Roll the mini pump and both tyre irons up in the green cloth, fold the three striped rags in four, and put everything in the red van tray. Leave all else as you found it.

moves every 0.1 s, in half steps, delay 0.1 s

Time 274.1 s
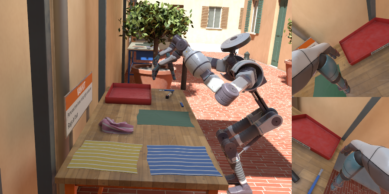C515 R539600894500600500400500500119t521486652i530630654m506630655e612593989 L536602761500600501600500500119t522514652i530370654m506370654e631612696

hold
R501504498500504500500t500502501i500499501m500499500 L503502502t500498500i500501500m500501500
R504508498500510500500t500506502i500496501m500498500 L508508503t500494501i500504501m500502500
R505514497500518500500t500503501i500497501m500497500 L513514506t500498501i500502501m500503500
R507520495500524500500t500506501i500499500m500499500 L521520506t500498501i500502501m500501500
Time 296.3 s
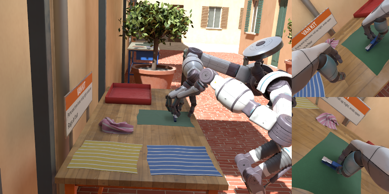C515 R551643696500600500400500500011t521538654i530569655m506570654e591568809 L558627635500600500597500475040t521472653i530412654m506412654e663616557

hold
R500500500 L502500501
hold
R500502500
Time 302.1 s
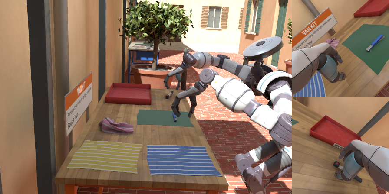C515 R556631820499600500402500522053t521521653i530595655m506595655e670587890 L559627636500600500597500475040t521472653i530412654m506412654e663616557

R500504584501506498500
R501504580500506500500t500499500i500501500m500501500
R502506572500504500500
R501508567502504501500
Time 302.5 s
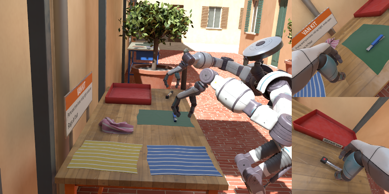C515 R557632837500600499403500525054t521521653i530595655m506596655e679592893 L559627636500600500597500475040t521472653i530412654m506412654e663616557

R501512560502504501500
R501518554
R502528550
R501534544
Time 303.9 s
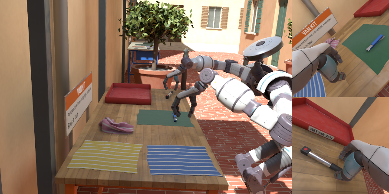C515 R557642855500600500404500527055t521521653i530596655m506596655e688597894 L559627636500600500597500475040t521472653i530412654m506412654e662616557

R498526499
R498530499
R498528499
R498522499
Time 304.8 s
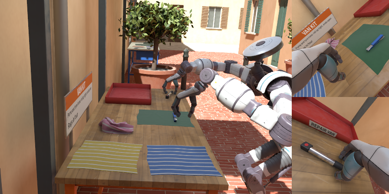C515 R556650855499600500404499527055t521521653i530595655m506596655e688597894 L559627636500600500597500475040t521472653i530412654m506412654e662616557

Rm500495500
Rt500504500i500495500m500495500
Rt500504500i500495500m500495500
Ri500495500m500495500
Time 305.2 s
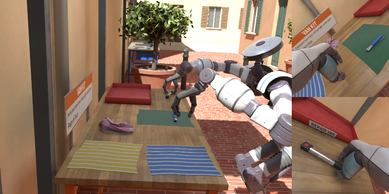C515 R556650855499600500404499527044t521526653i530591655m506590655e688597894 L559627636500600500597500475040t521472653i530412654m506412654e663616557

Rt500503500i500494500m500495500
Rt500504500i500494500m500495500
Ri500494500m500495500
Rt500504500i500494500m500495500
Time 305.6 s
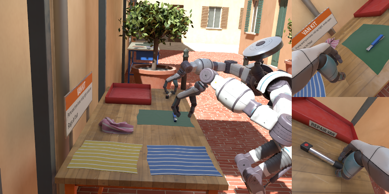C515 R556650855499600500404499527034t521530653i530585655m506583655e688597894 L559627636500600500597500475040t521472653i530412654m506412654e662616557

Rt500504500i500494500m500495500
Rt500504500i500493500m500495500
Rt500505500i500493500m500494500
Rt500499500i500493499m500500499
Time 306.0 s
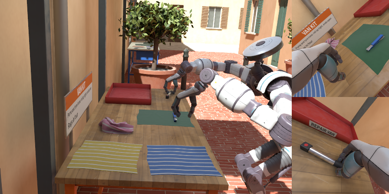C515 R556650855499600500404499527025t521533653i530578655m506578655e688597894 L559627636500600500597500475040t521472653i530412654m506412654e662616557

Rt500505499m500497499
Rt501516496i500490497m500495498
Rt502527492i499485494m500491497
Rt503529491i499482493m500491496
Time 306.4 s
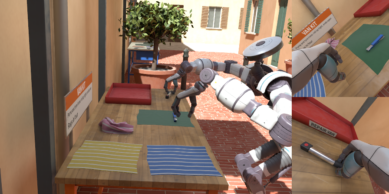C515 R556650855499600500404499527022t521534653i530576655m506576655e688597894 L559627636500600500597500475040t521472653i530412654m506412654e662616557

Ri499482493m500490496
hold
hold
R500498500
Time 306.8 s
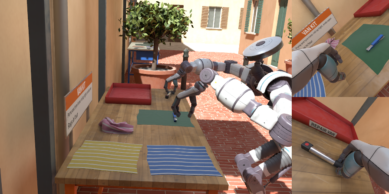C515 R556650855500600500404500527021t521534653i529575655m505575654e688597894 L559627636500600500597500475040t521472653i530412654m506412654e663616557

R500490500
R500482500
R500476500
R500474500
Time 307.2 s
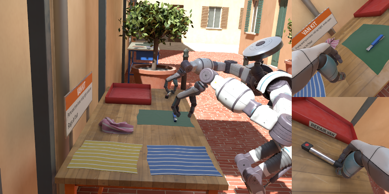C515 R556648855500600500404500527020t521534653i529575655m505575654e688597894 L558627636500600500597500475040t521472653i530412654m506412654e662616557

R500474500
R500480500
R500486500
R500492500
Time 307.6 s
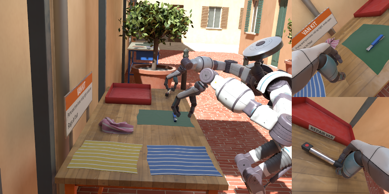C515 R556643855500600500404500527020t521534653i529575655m505575654e687597894 L559627636500600500597500475040t521472653i530412654m506412654e662616557

Rt502529491m501492497
hold
hold
R499490489
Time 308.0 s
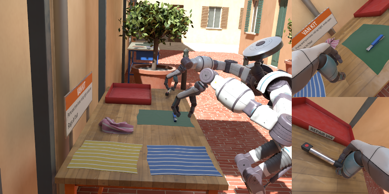C515 R556642855500600500404500527020t521534653i529575655m506575654e687597894 L559627636500600500597500475040t521472653i530412654m506412654e662616557

R496480476498498499500
R491468463
R490462451500496500500
R491468444500496500500
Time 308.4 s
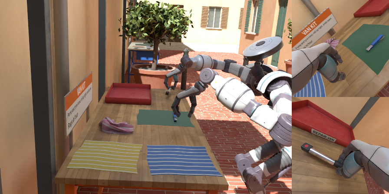C515 R555637849500600500403500526020t521534653i529575655m506575654e683595893 L559627636500600500597500475040t521472653i530412654m506412654e662616557

R491480440500496500500
R492490435500494500500
R492496430500494500500
R493500425500494500500e459486488
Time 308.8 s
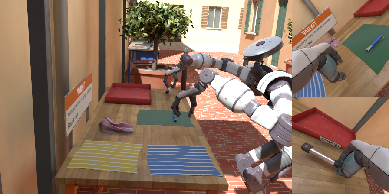C515 R553633835500600500402500522020t521534653i529575655m506575654e674593892 L559627636500600500597500475040t521472653i530412654m506412654e662616557

R492500420497494500500e456484485
R493500415497494500500e450484483
R492500413500494500500e442484480
R492498410500494500500e437484476
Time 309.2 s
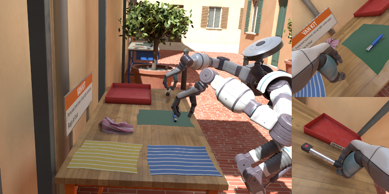C515 R552634817500600500402500518020t521534653i529575655m506575654e663589888 L559627636500600500597500475040t521472653i530412654m506412654e662616557

R493500405e435480472
R493500405499494502500
R491498404499494502500
R493500403498494499500
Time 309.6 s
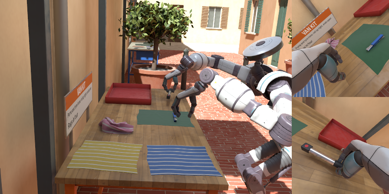C515 R550634797500600500401499514020t521534653i529575655m506575654e648585881 L558627636500600500597500475040t521472653i530412654m506412654e662616557

R494500401498494499500e429480457
R494498401499494502500e430478453
R493498403499494502500e431478448
R494500404500494500500
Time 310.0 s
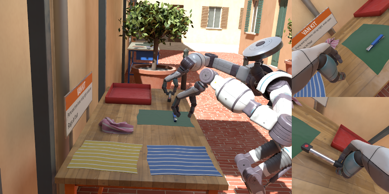C515 R548633775500600500400500509020t521534653i529575655m506575654e632581871 L558627636500600500597500475040t521472653i530412654m506412654e662616557

R495500407500494500500
R494500411497494500500
R494500414497494500500
R496498418500494500500e446486440
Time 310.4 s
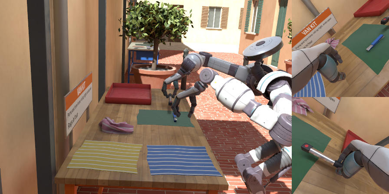C515 R547634755500600500400500505020t521534653i529575655m506575654e618579859 L558627636500600500597500475040t521472653i530412654m506412654e662616557

R496500421500494500500e450486440
R495500425499494502500e456488443
R496498431499494502500
R497502436
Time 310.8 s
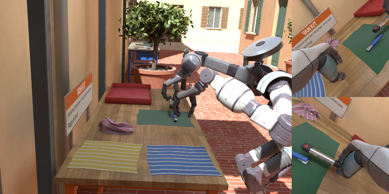C515 R546634737500600500400500500020t521534653i529575655m506575654e608576846 L558627636500600500597500475040t521472653i530412654m506412654e662616557

R496506441
R496514446500498500500
R497520449
R497522452497498500500
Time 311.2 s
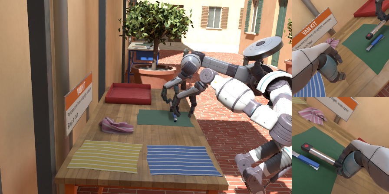C515 R545636725500600501400500499020t521534653i529575655m506575654e601577836 L558627636500600500597500475040t521472653i530412654m506412654e662616557

R497524455
R499520466
R499514476
R499506489
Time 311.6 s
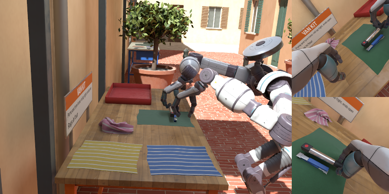C515 R544641716500600500400500498020t521534653i529575655m506575654e597579829 L558627636500600500597500475040t521472653i530412654m506412654e662616557

Re499492494
hold
hold
R502504501
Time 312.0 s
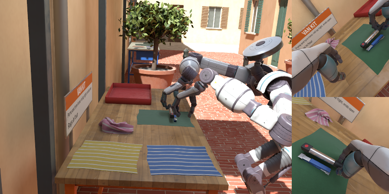C515 R544641715500600500400500498020t521534653i529575655m506575654e597578829 L559627636500600500597500475040t521472653i530412654m506412654e662616557

R502508501t501529491i501483494m500493498
R503512500500500500500
R503516500
R503520500
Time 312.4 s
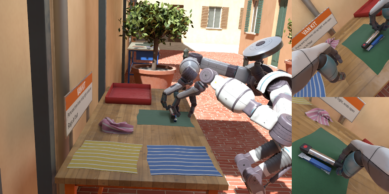C515 R545643715500600500400500498020t520534653i531575655m505576655e597579829 L559627636500600500597500475040t521472653i530412654m506412654e662616557

R502520501500502500500t503529491m501491496
R502518501
R503518500
R503518500
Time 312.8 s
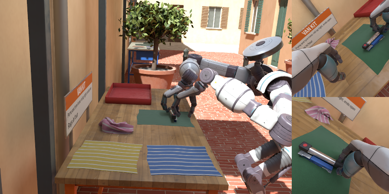C515 R545647715500600499400500499020t520535653i531575655m506577656e596582829 L559627636500600500597500475040t521472653i530412654m506412654e662616557

R501514498
R501508498
hold
hold
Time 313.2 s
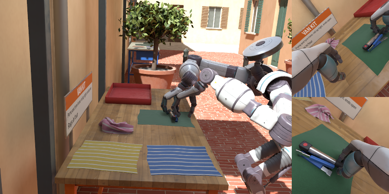C515 R545650715500600500400500499020t520535653i531575655m506577655e596583828 L558627636500600500597500475040t521472653i530412654m506412654e662616557

Rt504528491m500489496
Rt503521494i499487496m500492497
Rt501507498i499496499m500497499
Rt500499500i500501500m501500500
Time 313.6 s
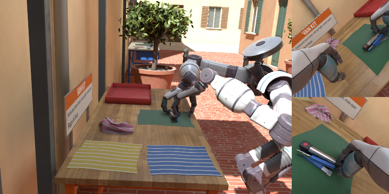C515 R546650715500600500400500499021t520535653i531575655m505577655e596583828 L559627636500600500597500475040t521472653i530412654m506412654e663616557

Rm500501500
Rm500501500
Rt500500499i500501500m500501500
Rt500498500i500503500m500503500
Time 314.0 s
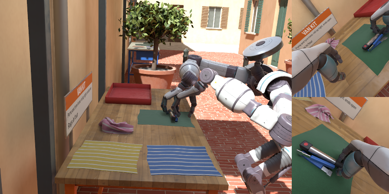C515 R545650715500600500400500499025t520533653i531577655m506579656e596583828 L559627636500600500597500475040t521472653i530412654m506412654e663616557

Rt500494500i500509499m500508499
Rt501493500i499512499m500508499
Rt501496500i499507500
Rt501500500
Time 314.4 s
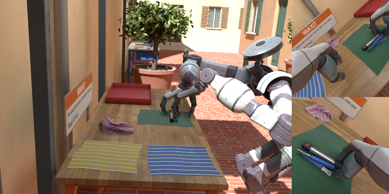C515 R545649715500600500400500499041t520526653i530588654m506587655e596583828 L559627636500600500597500475040t521472653i530412654m506412654e663616557

Rt501502500i500499500
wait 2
R500490500 L503504510
R500478500 L505510519i500501500m500501500
R500466500 L508514532
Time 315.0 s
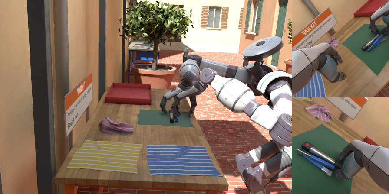C515 R545648715500600500400500499039t521528653i530587654m506588655e596581829 L559628637500600500597500475040t521472653i530412654m506412654e662617558

R502464501 L512518540t500499500
R502468501 L514520544t501497500i499501500
R503474502t500501500i500499500m500499499 L511520544500500503500t500499500m500501500
R510480503502496501500t501502500 L511520544t500497500i500501500
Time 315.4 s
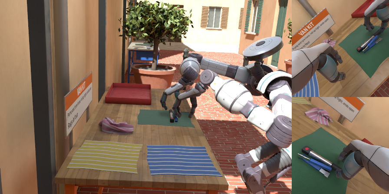C515 R546641715500600500400500499038t521528653i530587654m506587655e597578829 L561632646499600500597501475037t521470653i530413654m506413654e658620560

R521488506502490501500t501506499i500497499m500498499 L512520543t500500501m500501500
R535494510500486500500t500502500i500498500m500498500 L513520546t500501500
R547496514499486502500t500503500i500498500m500499500 L513520546t500501500i500501500m500501500
R551498512499486502500t500498501i500501501m500500501e519494528 L513520546502502501500
